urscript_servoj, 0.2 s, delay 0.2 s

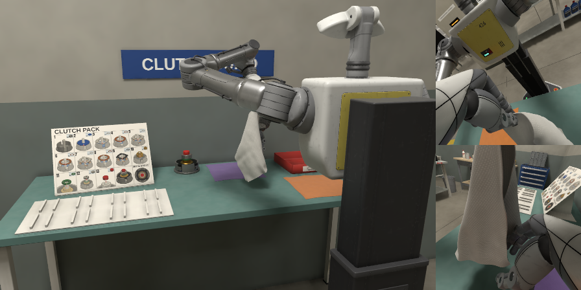R joints 73 19 -59 70 113 -75 -27, 584 114 144, -47 0 -88, -6 100 3, 41, tips 14 22 134, 26 79 135, 7 80 135, -11 44 71. L joints 90 53 -60 96 140 -105 -85, 534 139 358, -1 0 -100, 94 35 -1, 0, tips 17 -43 135, 18 -55 135, 7 -49 68, -11 -46 60. Torso joints 811. Base. Camera -825 635 564, 94 -23 -25, -24 -97 0
servoj([1.2740, 0.3240, -1.0311, 1.2202, 1.9702, -1.3173, -0.4774]) # right
rq_move(154) # right
set_thumb([0.014, 0.022, 0.134]) # right
set_index([0.026, 0.079, 0.135]) # right
set_middle([0.007, 0.080, 0.135]) # right
set_ring([-0.011, 0.044, 0.071]) # right
servoj([1.5721, 0.9217, -1.0454, 1.6706, 2.4484, -1.8323, -1.4874]) # left
rq_move(255) # left
set_thumb([0.017, -0.043, 0.135]) # left
set_index([0.018, -0.055, 0.135]) # left
set_middle([0.007, -0.049, 0.068]) # left
set_ring([-0.011, -0.046, 0.060]) # left
set_torso([0.811])
set_base([0.000, 0.000, 0.0000])

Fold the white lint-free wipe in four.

servoj([1.2473, 0.3537, -1.0384, 1.3033, 1.9597, -1.2907, -0.4389]) # right
rq_move(153) # right
set_middle([0.007, 0.079, 0.135]) # right
set_ring([-0.011, 0.043, 0.072]) # right
set_thumb([0.019, -0.059, 0.130]) # left
set_index([0.021, -0.043, 0.130]) # left
set_middle([0.007, -0.048, 0.068]) # left
